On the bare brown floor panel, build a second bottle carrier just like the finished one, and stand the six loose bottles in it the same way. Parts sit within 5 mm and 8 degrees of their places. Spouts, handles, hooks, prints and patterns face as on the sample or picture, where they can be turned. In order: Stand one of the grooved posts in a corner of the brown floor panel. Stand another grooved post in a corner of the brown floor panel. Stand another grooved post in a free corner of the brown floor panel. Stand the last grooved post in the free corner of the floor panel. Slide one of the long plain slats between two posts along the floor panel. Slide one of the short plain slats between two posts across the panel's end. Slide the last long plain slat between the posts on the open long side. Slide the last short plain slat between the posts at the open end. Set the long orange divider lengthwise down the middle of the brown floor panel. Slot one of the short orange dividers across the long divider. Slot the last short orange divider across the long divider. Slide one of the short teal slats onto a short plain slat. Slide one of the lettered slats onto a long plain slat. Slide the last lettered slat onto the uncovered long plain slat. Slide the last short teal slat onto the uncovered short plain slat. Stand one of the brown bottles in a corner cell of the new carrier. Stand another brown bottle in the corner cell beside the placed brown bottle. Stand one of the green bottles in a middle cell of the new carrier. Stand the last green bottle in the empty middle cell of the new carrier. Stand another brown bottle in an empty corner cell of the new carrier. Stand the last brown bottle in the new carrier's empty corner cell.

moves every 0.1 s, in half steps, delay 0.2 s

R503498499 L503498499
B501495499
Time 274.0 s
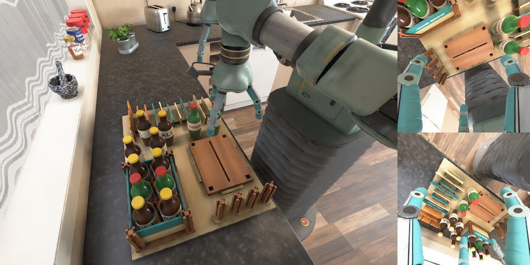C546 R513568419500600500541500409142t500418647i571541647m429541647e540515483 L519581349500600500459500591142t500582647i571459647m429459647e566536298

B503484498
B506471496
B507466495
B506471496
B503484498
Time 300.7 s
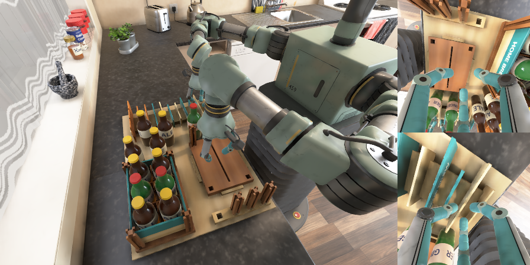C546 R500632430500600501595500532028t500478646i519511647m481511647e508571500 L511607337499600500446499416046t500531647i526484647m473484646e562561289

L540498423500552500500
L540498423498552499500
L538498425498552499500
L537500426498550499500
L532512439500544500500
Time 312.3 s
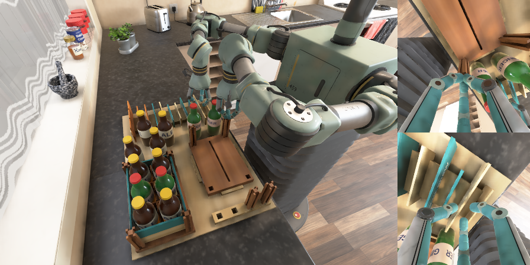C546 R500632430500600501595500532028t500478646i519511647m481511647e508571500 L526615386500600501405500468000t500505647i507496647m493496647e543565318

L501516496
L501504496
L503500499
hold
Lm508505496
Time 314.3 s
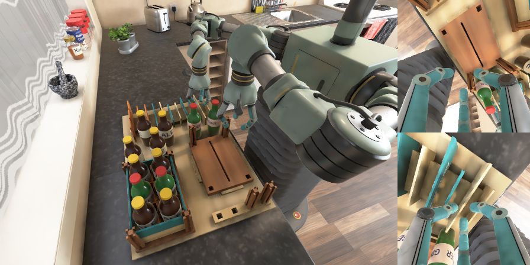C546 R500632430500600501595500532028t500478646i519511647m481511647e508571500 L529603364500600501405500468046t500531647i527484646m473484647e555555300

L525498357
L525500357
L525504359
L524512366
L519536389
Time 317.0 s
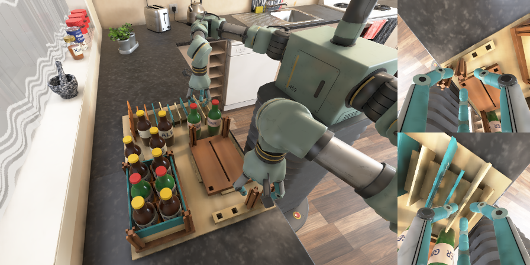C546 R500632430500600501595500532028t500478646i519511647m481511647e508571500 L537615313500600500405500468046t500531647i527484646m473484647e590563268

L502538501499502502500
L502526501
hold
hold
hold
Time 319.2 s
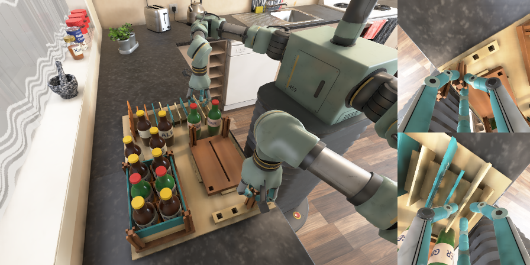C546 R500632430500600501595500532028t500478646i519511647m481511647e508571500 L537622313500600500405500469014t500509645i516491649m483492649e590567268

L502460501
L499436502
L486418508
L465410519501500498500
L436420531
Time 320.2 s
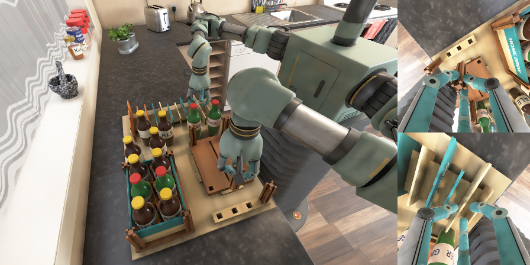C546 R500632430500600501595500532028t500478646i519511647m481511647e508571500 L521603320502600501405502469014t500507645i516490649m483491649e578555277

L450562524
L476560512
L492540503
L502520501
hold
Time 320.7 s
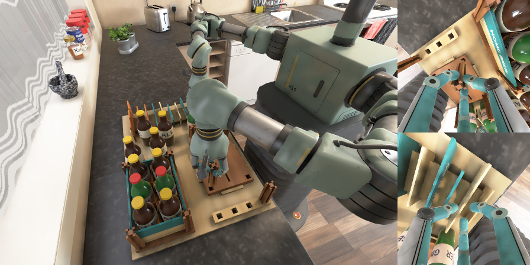C546 R500632430500600501595500532028t500478646i519511647m481511647e508571500 L507613327504600502405504469014t500507645i516490649m483491649e564559287

hold
hold
hold
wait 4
L503498497
hold
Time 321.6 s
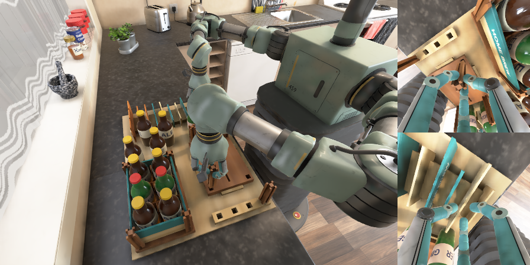C546 R500632430500600501595500532028t500478646i519511647m481511647e508571500 L507615327503600502405504469014t500507645i516490649m483491649e564561287

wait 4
L503504499501502498500
L501512498
L501518498501504498500
L501518498
L503514499
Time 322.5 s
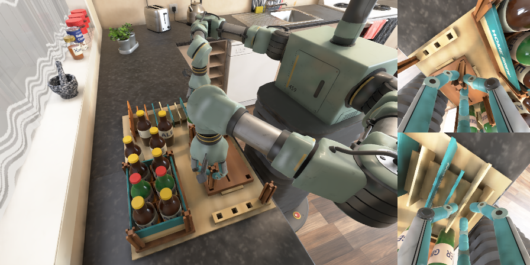C546 R500632430500600501595500532028t500478646i519511647m481511647e508571500 L507615327503600502405504469014t500507645i516490649m483491649e564562287

L504506500500500500500
hold
hold
L503500499
hold
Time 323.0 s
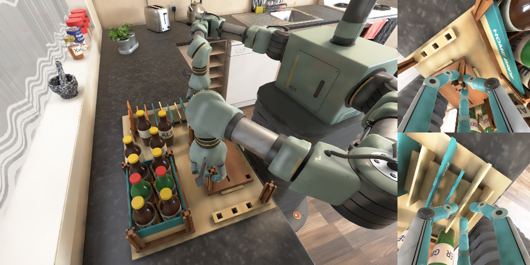C546 R500632430500600501595500532028t500478646i519511647m481511647e508571500 L507618327504600502405505470014t500507645i516490649m483491649e564563287

Lt500505499i504498499m496498499
hold
Lt500505499i504498499m496498499
Lt500507500i506497500m494496500
Lt500509502i505497500
hold
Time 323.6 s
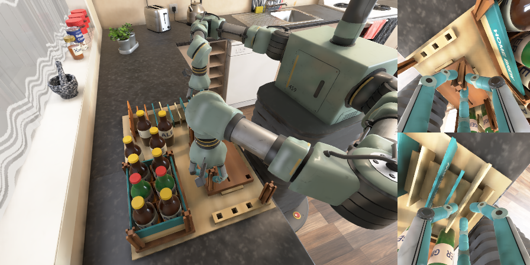C546 R500632430500600501595500532028t500478646i519511647m481511647e508571500 L507619327504600502405505470023t500512644i520489647m480489648e564563287

Li502499499m499499499
hold
Lm500499499
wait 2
L503474499t500496501i496503500m505503500
L504452500
L514446503498500506500t500495500i495502500
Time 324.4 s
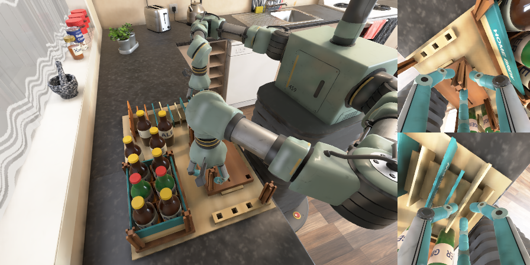C546 R500632430500600501595500532028t500478646i519511647m481511647e508571500 L507619327504600502405505470035t500520646i524486647m476486647e564563287

L523458507496500509500t500494500i495502500m505503500
L522476504496500509500t500494500i495502500m505503500
L514488501t500495500i495503500m505503500
Lt500494500i495503500m505503500
Lt500494500i495503500m505503500
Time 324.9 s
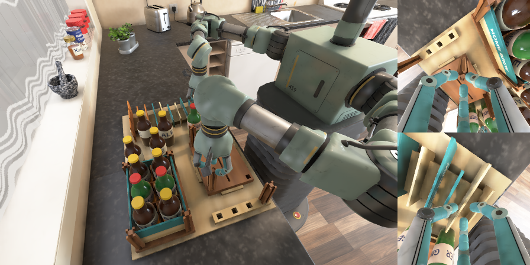C546 R500632430500600501595500532028t500478646i519511647m481511647e508571500 L509611327500600500405500470018t500512647i517490647m484490647e566559286

Lt500495500i495503500m505503500
L503500499i495503500m505503500
L503510499i495503500m505503500
L503522499i495503499m506503499
L503532499t500499499i494503499m506503499
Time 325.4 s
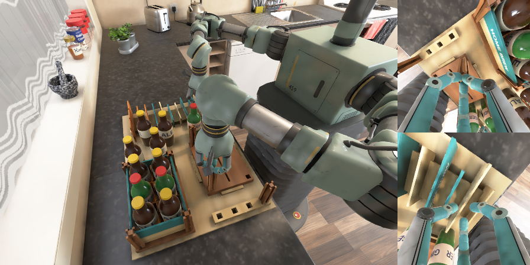C546 R500632430500600501595500532028t500478646i519511647m481511647e508571500 L509611327500600500405500470004t500505647i511494647m490494647e566558286

L504536500t500497498i497502498m504502498
L504540500t500486492i484509489m516510489
L503542497t500480489i479512484m522513484
L501536496t500485492i484509490m516509489
L503528497t500489495i489506494m511506494
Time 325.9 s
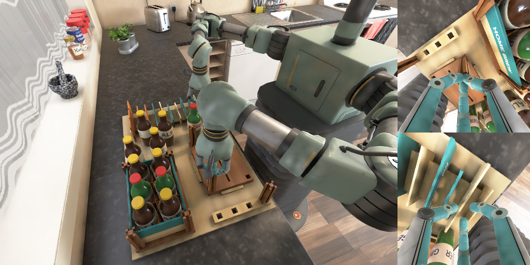C546 R500632431500600500595500532028t500478646i519511647m481511647e508571500 L509615328499600500405499470000t500505647i507496646m493496646e566561285

L503516497t500492496i493504496m508505496
L503502497
L503500497e497506501
hold
hold
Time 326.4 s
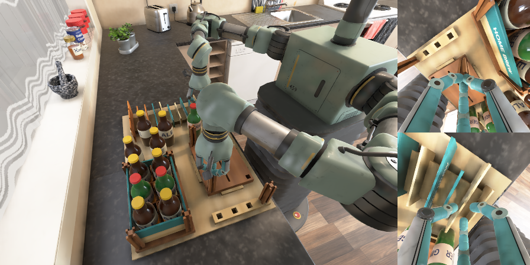C546 R500633430500600501595500532028t500478646i519511647m481511647e508571500 L509615327499600500405500470000t500505647i507495646m493496647e566562285

hold
hold
hold
L504486500t500496498i495503497m505504497
L505468498t500508499i505498499m495498499
L512440496t500522501i516492500m484491500
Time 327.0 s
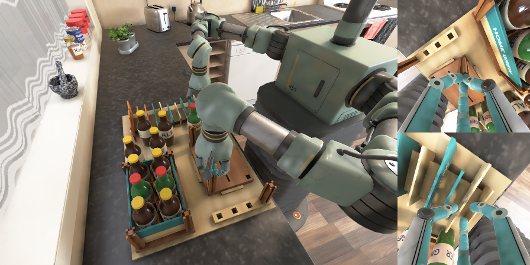C546 R500632430500600501595500532028t500478646i519511647m481511647e508571500 L509615327500600500405500470000t500505647i507495646m493495647e566562285

L526424493t500525500i519490500m481489500
L557432486i515491501
L588454478
L617476468500498500500
L634492464
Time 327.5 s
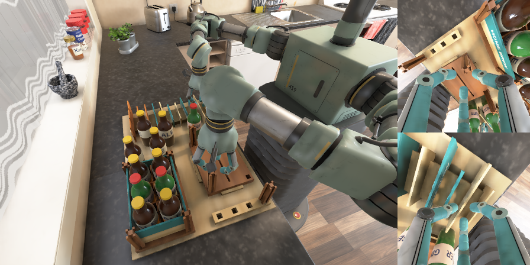C546 R500632430500600501595500532028t500478646i519511647m481511647e508571500 L512605326500600500405500470040t500529647i524486646m477486647e569555284

L641500462
L636512465501498498500
L614536471
L586558478
L552564488
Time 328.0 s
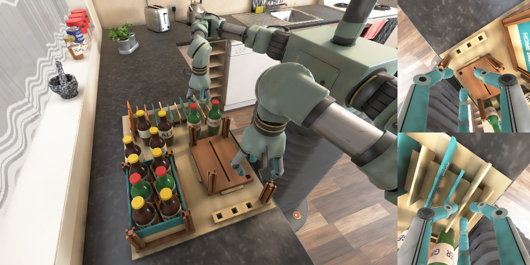C546 R500632430500600501595500532028t500478646i519511647m481511647e508571500 L535603320499600500405499469046t500531647i527484647m473484647e587556271

L526556495
L509534499
hold
hold
hold
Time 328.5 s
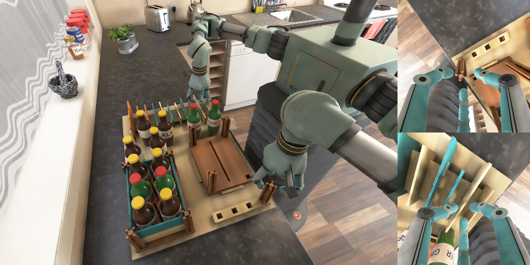C546 R500632430500600501595500532028t500478646i519511647m481511647e508571500 L548614317500600500405500469046t500531647i527484647m473484647e596564266

hold
hold
hold
L501498503
hold
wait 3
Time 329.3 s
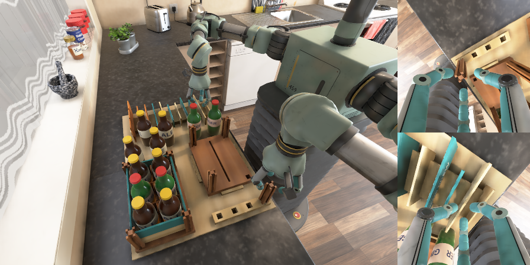C546 R500632430500600501595500532028t500478646i519511647m481511647e508571500 L548615317500600500405500469046t500531647i527484647m473484647e596564266

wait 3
L502514501
L504528501499498502500
L504540501
L504540501
L502528501
hold
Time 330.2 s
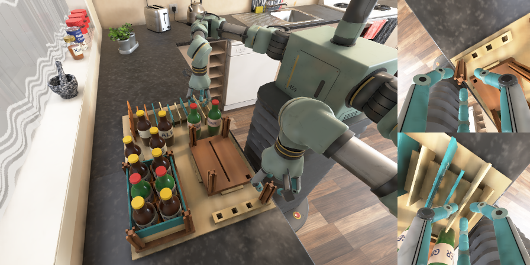C546 R500632430500600501595500532028t500478646i519511647m481511647e508571500 L548618317500600500405500468046t500531647i527484647m473484647e596566266

hold
hold
hold
L503498499t500495502i496503501m504503501
hold
Lt500495502
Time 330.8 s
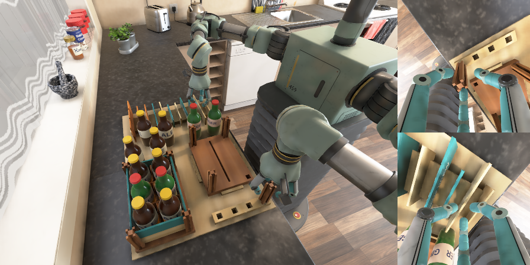C546 R500632430500600501595500532028t500478646i519511647m481511647e508571500 L548622317499600500405499468046t500531647i527484647m473484647e596568265

L502498501t500494501i496502501m504502501
Lt500492500i496502501m504502501
Lt500491499i496502501m504502501
Lt500490498i495503500m505503500
Lt500491498i494503499m506504499
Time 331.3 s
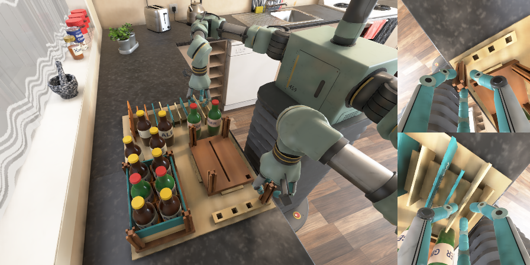C546 R500632430500600501595500532028t500478646i519511647m481511647e508571500 L548622317499600500405499468030t500521649i521488648m479488649e596568265

Li493504498m507504498
Li493504498m508504498
Lt500498499i493503498
Lt500496498i493502498m507502498
Lt500495498
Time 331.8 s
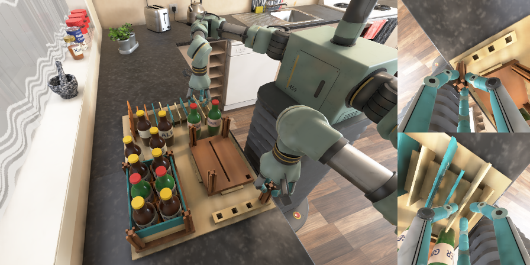C546 R500632430500600501595500532028t500478646i519511647m481511647e508571500 L548622317499600500405499468017t500512647i517491648m483491649e596568265

Lt500494497
L502492501t500495498i494501498
L502480501
L501458503
L500434504
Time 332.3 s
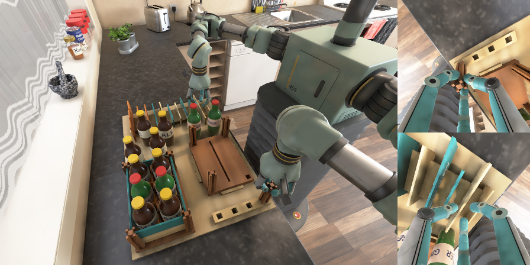C546 R500632430500600501595500532028t500478646i519511647m481511647e508571500 L548622317499600500405499468014t500508646i516491649m484491649e596568265

L495418519
L484408541501500498500
L473424569503500497500
L462452593504500495500
L461496596
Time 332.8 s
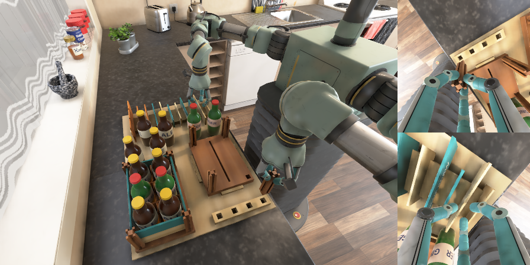C546 R500632430500600501595500532028t500478646i519511647m481511647e508571500 L547608321500600500405500468014t500508646i516491649m484491649e594561267

L466538581501500496500
L478558556
L491558529
L498540510502500501500
L504522501
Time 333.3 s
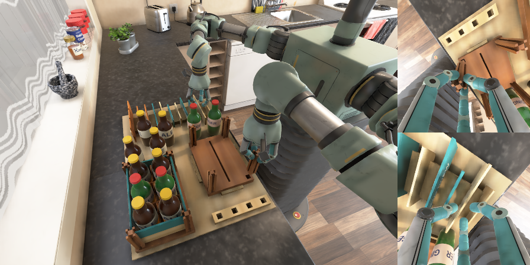C546 R500633430500600501595500532028t500478646i519511647m481511647e508571500 L539611337503600501405503468014t500508646i516491649m484491649e576560277

hold
hold
hold
hold
hold
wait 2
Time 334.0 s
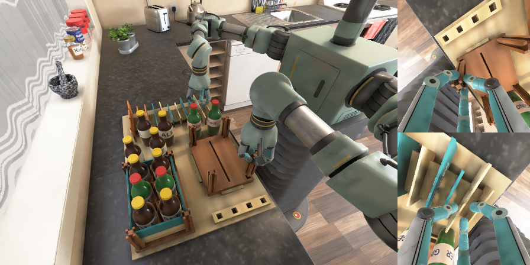C546 R500632430500600501595500532028t500478646i519511647m481511647e508571500 L539615338502600502405503468014t500508646i516491649m484491649e575564277

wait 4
L503504499501502498500
L503512499500502496500
L503518499
L503520499
hold
hold
L503500499
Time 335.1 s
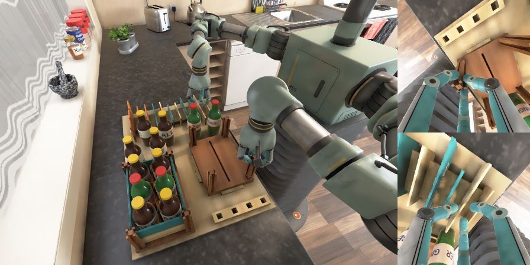C546 R500632430500600501595500532028t500478646i519511647m481511647e508571500 L539618337504600502405505469014t500508646i516491649m484491649e574566277

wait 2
Lt500505499i504498499m496498499
hold
Lt500505499i504498499m496498499
Lt500507500i506497500m494496500
Lt500508502i505497500
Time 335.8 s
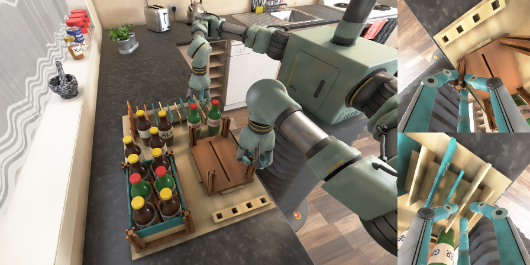C546 R500632430500600501595500532028t500478646i519511647m481511647e508571500 L539619337504600502405505469019t500511645i519490648m482490648e574566277

Lt500507502m496497500
Lm498499499
Li501499499
hold
hold
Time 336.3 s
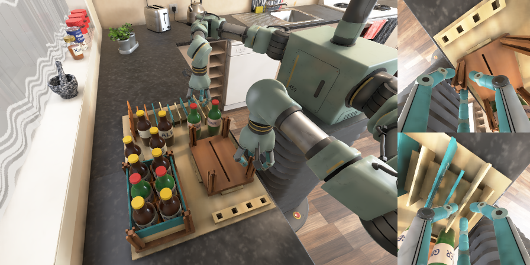C546 R500632430500600501595500532028t500478646i519511647m481511647e508571500 L539619337504600502405505469035t500521647i525486647m476486647e574566277

hold
L504474501t500496500i496502500m505502500
L504452501499500502500t500495500m505503500
L512446502498500506500t500495500i495502500m505503500
L519460505496500509500t500495500i495503500m505503500
L521478506t500495500i495503500m505503500
L514490503498500506500t500495500i495503500m505503500
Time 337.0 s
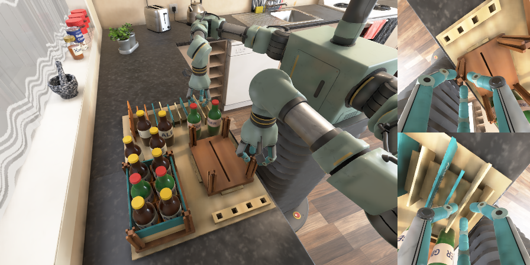C546 R500632430500600501595500532028t500478646i519511647m481511647e508571500 L539613337503600502405504469026t500516647i521488647m480489647e575563278

Lt500495500i495503500m506503500
Lt500495500i495503500m506503500
L503498499t500495500i495503500m506503500
L503500499t500496500i495503500m506503499
L504510500t500497500i495503500m506503499
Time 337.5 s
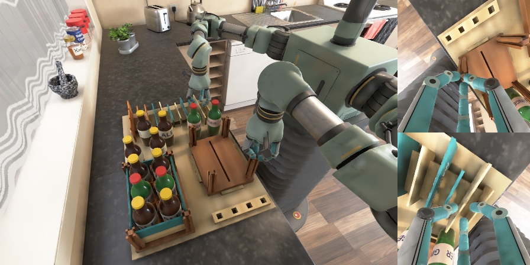C546 R500632430500600501595500532028t500478646i519511647m481511647e508571500 L542611338500600500405500469010t500508647i514492647m487493647e575561277

L504522500i495503500m506503500
L504532500i494503499m505503499
L503536499t500497498i497502498m503503498
L503540499t500486492i484509489m516510489
L503540499t500477486i474515479m526516479
